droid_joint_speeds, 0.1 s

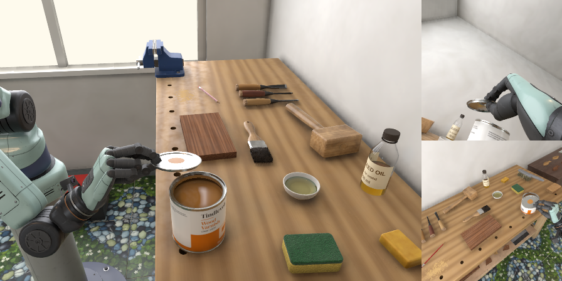R joints 136 51 36 104 103 91 -156, 58 -548 152, 82 -57 -4, 4 -2 100, 0, tips 14 38 123, 25 48 125, 7 52 124, -10 43 55, -22 42 51. Camera -278 -934 510, 68 51 -53, 60 -80 1

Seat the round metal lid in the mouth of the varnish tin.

[-0.03, 0.11, -0.04, -0.26, -0.04, -0.02, 0.16, 1.00, 0.000, 0.000, 0.000, 0.000, 0.000, 0.000, 0.000, 0.000, 0.000, 0.000, 0.000, 0.000, 0.000, 0.000, 0.000]
